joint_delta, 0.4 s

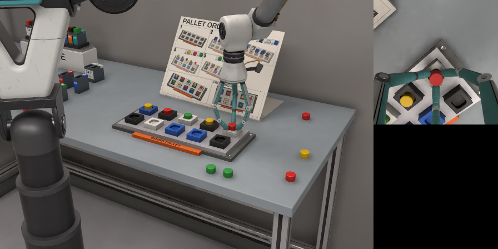R joints 9 104 -52 108 -89 46 28, 275 -514 50, 0 -1 -100, -95 31 0, 25, tips 0 -18 199, 17 9 200, -16 10 199. Torso joints 454. Base. Camera -938 -256 675, 89 -9 -45, -11 -99 -2

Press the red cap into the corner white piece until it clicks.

R507519498501525502480526t500484501i513508500m487507500 B500500500
